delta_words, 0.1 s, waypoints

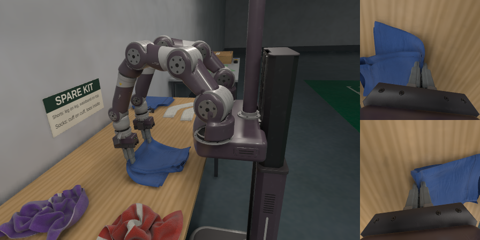R -191 534 1049, 11 99 -3, 96 -11 -24, 8. L -241 534 864, 11 99 -2, -96 11 24, 7. Base. Camera 1401, -2 38 93, 100 5 0

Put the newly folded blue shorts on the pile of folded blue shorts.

R right 5 up 18 away 1 tipnear 1 tipright 3 close 3 L right 4 up 18 away 1 tipnear 1 tipright 3 close 3 B500500500
